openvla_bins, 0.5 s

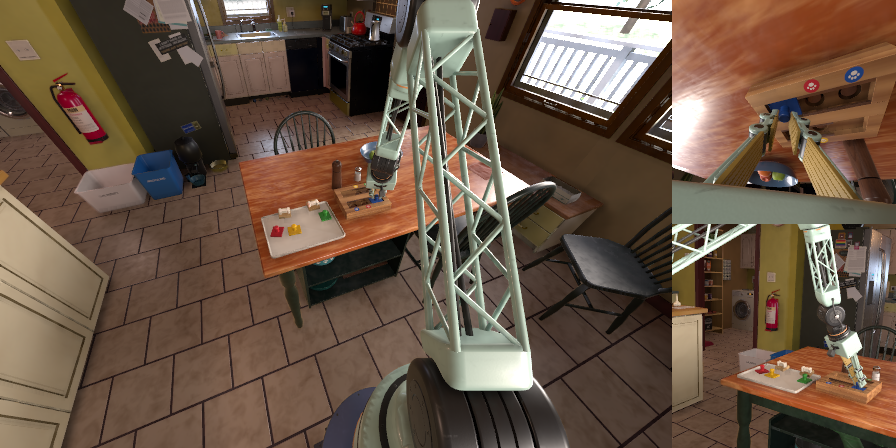R 201 -146 1212, 7 24 97, -99 -11 10, 22. Camera 838, 0 -70 -71

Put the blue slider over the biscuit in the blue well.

90 136 119 128 128 128 30
